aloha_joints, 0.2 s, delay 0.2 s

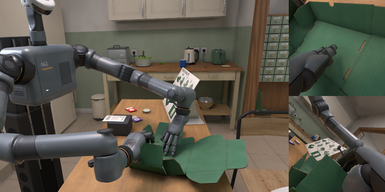R joints 30 48 -28 83 132 -63 -87, 577 -118 107, 14 66 -74, 1 74 67, 56, tips 16 13 123, 27 85 125, 6 85 125, -16 85 121. L joints 64 24 -56 49 82 -81 -84, 662 132 27, 17 30 -94, 38 86 35, 29, tips 58 -103 74, 33 -143 96, 6 -155 99, -21 -139 103. Torso joints 654. Base. Camera 834 -729 522, -35 89 -30, 93 36 -3
[1.119, 0.426, -0.970, 0.861, 1.428, -1.417, -1.467, 0.31, 0.058, -0.103, 0.074, 0.033, -0.143, 0.096, 0.006, -0.155, 0.099, -0.021, -0.139, 0.103, 0.531, 0.836, -0.484, 1.442, 2.308, -1.098, -1.523, 0.58, 0.016, 0.013, 0.123, 0.027, 0.085, 0.125, 0.006, 0.085, 0.125, -0.016, 0.085, 0.121, 0.654, 0.000, 0.000, 0.000]

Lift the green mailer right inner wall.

[1.124, 0.404, -1.004, 0.851, 1.396, -1.409, -1.446, 0.27, 0.059, -0.103, 0.074, 0.033, -0.143, 0.096, 0.005, -0.149, 0.106, -0.022, -0.143, 0.098, 0.507, 0.916, -0.437, 1.429, 2.338, -1.163, -1.545, 0.65, 0.017, 0.007, 0.123, 0.027, 0.085, 0.125, 0.006, 0.085, 0.125, -0.016, 0.086, 0.121, 0.654, 0.000, 0.000, 0.001]
